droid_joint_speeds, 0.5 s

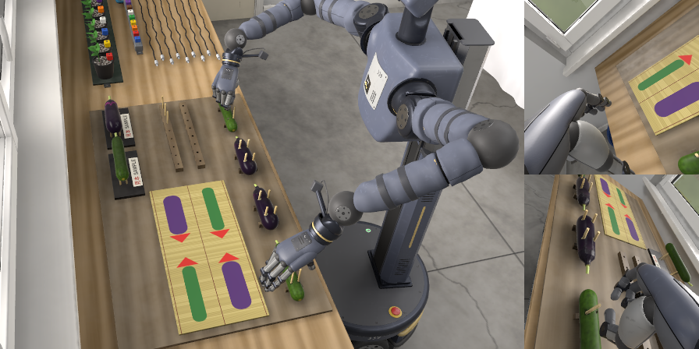R joints 59 66 -74 98 106 -50 -51, 496 -270 852, 1 3 -100, 37 93 3, 6, tips 18 32 107, 18 61 107, 6 45 70, -10 41 61, -22 41 55. L joints 7 121 -35 116 78 -22 47, 429 510 973, 0 0 -100, -97 -22 0, 96, tips 15 12 123, 21 -106 124, 4 -106 125, -13 -107 122, -28 -104 102. Torso joints 680. Base. Camera 653 1295 2042, -13 -71 -69, -99 12 6

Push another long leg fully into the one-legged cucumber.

[0.15, -0.26, -0.08, -0.37, -0.31, 0.27, 0.60, 0.94, 0.000, 0.000, 0.000, 0.000, 0.000, 0.002, 0.000, 0.000, 0.003, 0.000, -0.001, 0.005, 0.002, -0.004, 0.005, 0.00, 0.01, 0.00, 0.00, 0.01, 0.00, 0.00, 0.00, 0.000, 0.000, 0.000, 0.000, 0.000, 0.000, 0.000, 0.000, 0.000, 0.000, 0.000, 0.000, 0.000, 0.000, 0.000, -0.001, 0.000, 0.000, 0.000]
